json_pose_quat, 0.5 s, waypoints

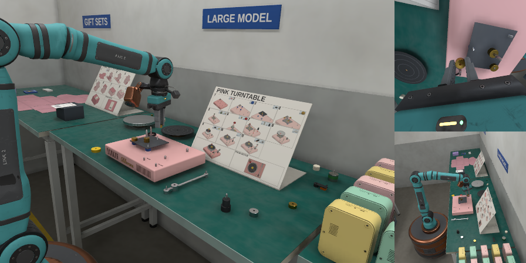R 453 399 120, 0 1 -100, -39 -92 -1, 23. Base. Camera 579 -756 460, 2 95 -30, 100 -1 3
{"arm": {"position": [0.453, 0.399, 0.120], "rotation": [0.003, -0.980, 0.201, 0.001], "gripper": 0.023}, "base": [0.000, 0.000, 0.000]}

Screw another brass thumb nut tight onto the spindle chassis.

{"arm": {"position": [0.449, 0.362, 0.114], "rotation": [0.000, -0.998, -0.060, 0.003], "gripper": 0.000}}
